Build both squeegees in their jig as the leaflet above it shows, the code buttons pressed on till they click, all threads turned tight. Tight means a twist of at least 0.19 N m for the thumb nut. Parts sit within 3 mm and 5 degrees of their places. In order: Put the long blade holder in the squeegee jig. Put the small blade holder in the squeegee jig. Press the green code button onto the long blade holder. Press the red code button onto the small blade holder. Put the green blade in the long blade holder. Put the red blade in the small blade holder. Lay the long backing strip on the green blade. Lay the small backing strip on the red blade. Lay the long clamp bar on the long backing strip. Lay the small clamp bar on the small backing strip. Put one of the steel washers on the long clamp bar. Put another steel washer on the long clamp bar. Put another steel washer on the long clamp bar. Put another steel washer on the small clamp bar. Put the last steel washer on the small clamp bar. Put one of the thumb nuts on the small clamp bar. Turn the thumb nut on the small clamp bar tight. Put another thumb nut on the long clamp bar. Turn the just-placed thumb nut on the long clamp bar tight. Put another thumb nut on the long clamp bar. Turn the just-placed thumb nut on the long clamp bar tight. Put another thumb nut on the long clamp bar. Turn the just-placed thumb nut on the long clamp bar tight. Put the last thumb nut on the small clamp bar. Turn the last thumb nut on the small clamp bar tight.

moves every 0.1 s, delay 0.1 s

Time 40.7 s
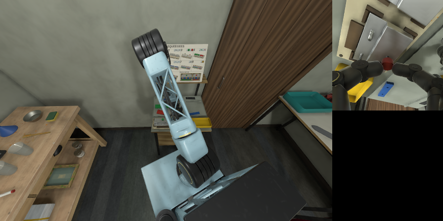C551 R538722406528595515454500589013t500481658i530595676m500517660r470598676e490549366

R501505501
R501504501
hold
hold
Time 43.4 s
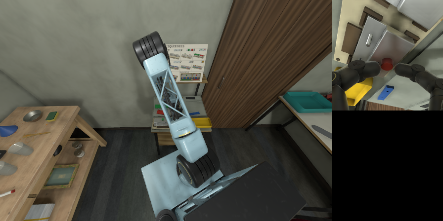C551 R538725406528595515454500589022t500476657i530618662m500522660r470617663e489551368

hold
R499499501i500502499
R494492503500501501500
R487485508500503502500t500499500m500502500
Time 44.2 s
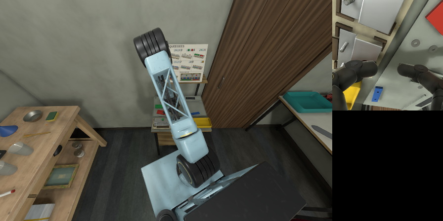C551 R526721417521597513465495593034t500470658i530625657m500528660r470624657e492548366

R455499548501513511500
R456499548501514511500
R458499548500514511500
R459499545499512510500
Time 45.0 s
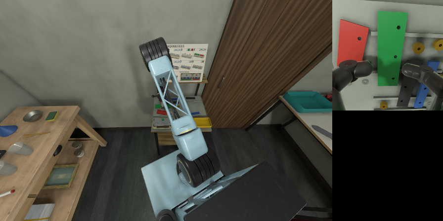C551 R495720449501600508498492600047t500463658i530625657m500534660r470624657e493558375

hold
hold
R501510501
R501520502500499500500
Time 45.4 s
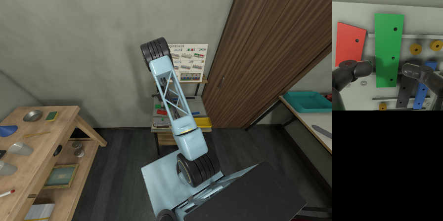C551 R495720450500600509499491600047t500463658i530625657m500534660r470624657e494558376

R501524502
R501518502
R500510500
hold
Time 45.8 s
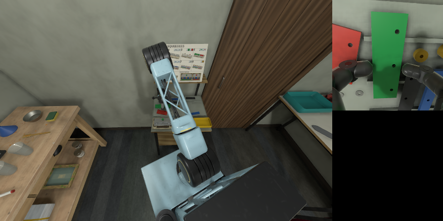C551 R495729451500600509498491600047t500463658i530625657m500534660r470624657e494564380

hold
Rt500501500m500498500
Rt500504500m500495500
hold
Rm500495500
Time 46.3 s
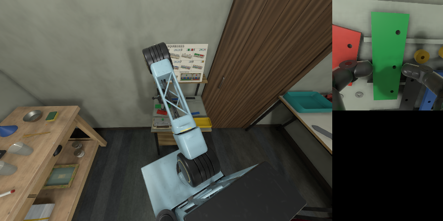C551 R495729451500600509498491600045t500464658i530625657m500533660r470624657e494564380

Rt500499500m500498499
Rt500501499i500497502m500494497r500497503
Rt500504499i500493506m500490496r500493506
Rt500505498i500493506r500493506
R501499500i500492506r500492506
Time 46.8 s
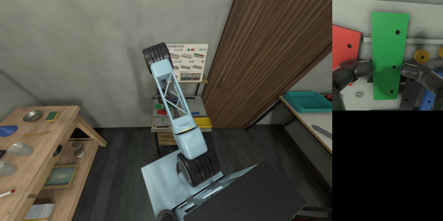C551 R495729451500600509498491600043t500465658i530622660m500531660r470622660e494564380

R501496500i500492506r500492506
R500491500t500507498i500492506m500489497r500492506
R500487499i500492505r500492505
R500485499i500492505m500489496r500492505
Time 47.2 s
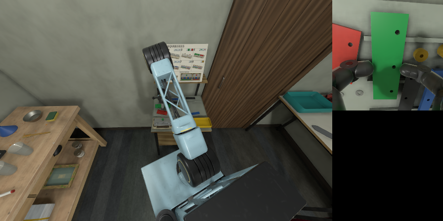C551 R495727451500600509498491600042t500465658i530612667m500530660r470612667e495563379

R500484499i500492505r500494504
R500484499i500492504r500493504
R500490499
Ri500496502r500498501
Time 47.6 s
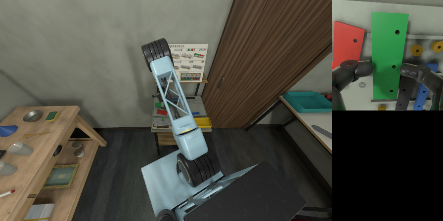C551 R495722450500600509498491600042t500465658i530604672m500530661r470605672e495559376

Ri500495502r500498501
hold
R500499498
R499499489499500500500
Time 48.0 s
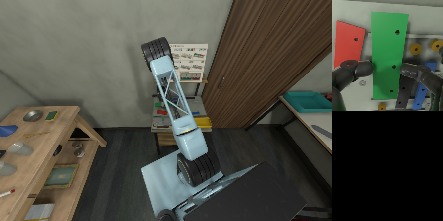C551 R496720450500600509498491600042t500465658i530596676m500530661r470600674e495558376

R499499477
R499499460499500500500
R498499448499500500500
R498499441498500500500
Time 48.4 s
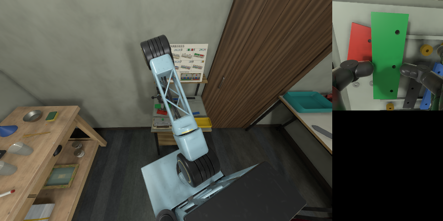C551 R495720441500600508498492600042t500465658i530595676m500530661r470600675e495554373

R497499440498500499500
R498499442498500499500
R498499446498499499500
R499499458
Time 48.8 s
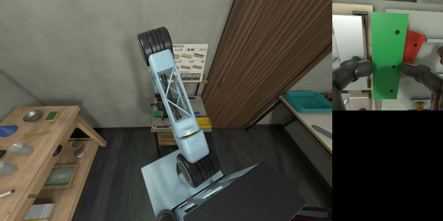C551 R494720417501600507498493600042t500465658i530595676m500530661r470600675e495545365

R499500471498500500500
R499500486
hold
hold
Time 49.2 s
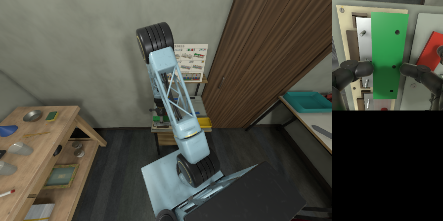C551 R494720404501600505497495600042t500465658i530595676m500530661r470600675e495542362

R500500500
R500500498
R502500489
R504500479
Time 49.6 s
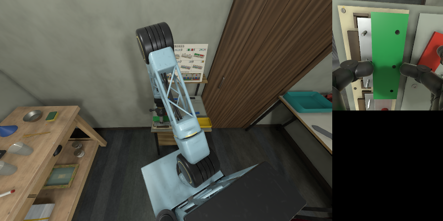C551 R494720404501600505497495600042t500465658i530595676m500530661r470600675e495542362

R506500472
R507501471
R505503478
R503506486
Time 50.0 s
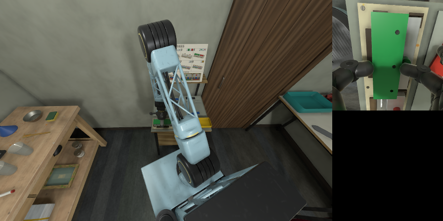C551 R496720394501600505497495600042t500465658i530595676m500530661r470600675e497539361

R501507494
R500506498
R500503500
hold
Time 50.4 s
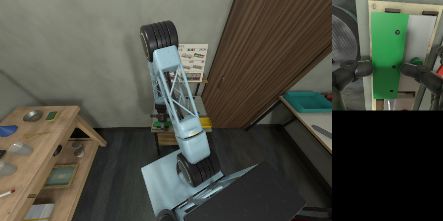C551 R497722390501600505497495600042t500465658i530595676m500530660r470599675e499541362

hold
R500502500
R500504500t500505498m500491496r500499500
R500504500t500502499m500497499
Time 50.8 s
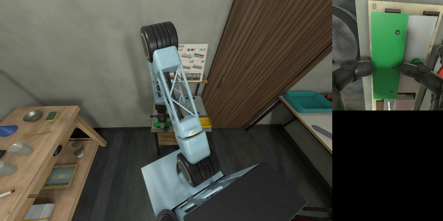C551 R496724390501600505497496600042t500465658i530595676m500530660r470599675e498541363

Rt500500501m500501500r500501500
Rt500499501r500501500
Rt500499502m500502500
Rt500496505i500511494m500506502r500509495
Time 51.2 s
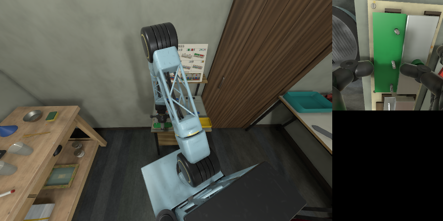C551 R496724390501600505497496600043t500465659i530595676m500531661r470600675e499542364

Ri500517491m500506504r500514491
Rt500497502i500517490r500513491
Rt500500499i500516490r500511492
Rt500500498i500513490r500512490
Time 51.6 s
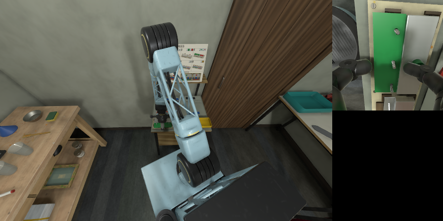C551 R496724390501600505497496600052t500461663i530611667m500537664r470612667e499542364

Ri500509493
Rt500499500
Ri500505496
R500498501
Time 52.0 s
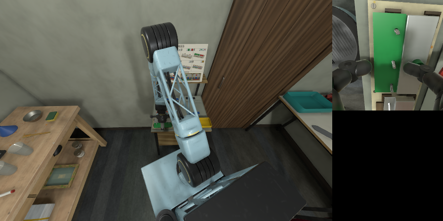C551 R496724390501600505497495600052t500461662i530619662m500537664r470622659e499542364

R500491503501502500500
R500484509501505500500t500502497i500502498m500499497r500502499
R500486525501512500500t500502499m500498500r500501499
R499493543501518501500t500504499i500498501m500495499r500497503
